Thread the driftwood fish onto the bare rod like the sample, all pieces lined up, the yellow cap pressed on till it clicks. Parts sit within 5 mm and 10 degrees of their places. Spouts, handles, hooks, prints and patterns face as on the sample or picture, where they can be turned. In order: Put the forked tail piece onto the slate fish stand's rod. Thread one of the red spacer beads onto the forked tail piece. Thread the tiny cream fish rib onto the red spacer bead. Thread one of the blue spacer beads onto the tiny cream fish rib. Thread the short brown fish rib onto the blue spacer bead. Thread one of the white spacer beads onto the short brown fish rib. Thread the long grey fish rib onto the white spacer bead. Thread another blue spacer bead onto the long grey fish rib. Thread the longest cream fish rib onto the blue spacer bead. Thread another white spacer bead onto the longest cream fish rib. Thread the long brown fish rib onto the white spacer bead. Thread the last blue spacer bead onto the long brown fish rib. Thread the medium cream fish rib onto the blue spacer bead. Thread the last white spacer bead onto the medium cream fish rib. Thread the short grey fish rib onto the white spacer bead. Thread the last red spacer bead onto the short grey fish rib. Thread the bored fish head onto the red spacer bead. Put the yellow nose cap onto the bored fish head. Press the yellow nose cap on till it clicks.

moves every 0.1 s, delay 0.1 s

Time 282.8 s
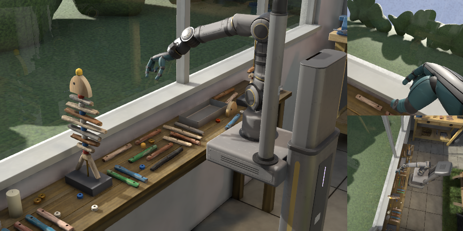C525 R478663688465585460424500565024t513514604i513565606m505537562e580604652

R456506460500502500500
R458508456500502500500
R461512452500503501500
R465516449
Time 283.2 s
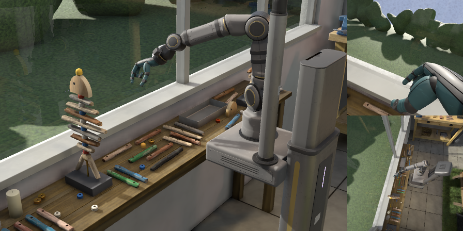C525 R465665676465585461426501567024t513514604i513565606m505537562e575604659

R471521447500503502500
R476525447
R482529446500503501500
R487531446
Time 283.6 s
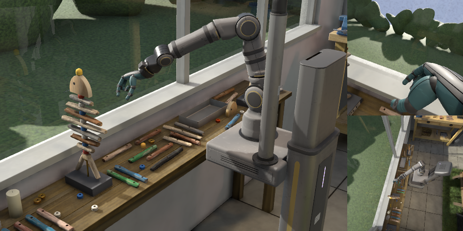C525 R454672657463585462428500569024t513514604i513565606m505537562e565607663

R491533446500503500500
R495534446
R499536447499503501500
R501537447
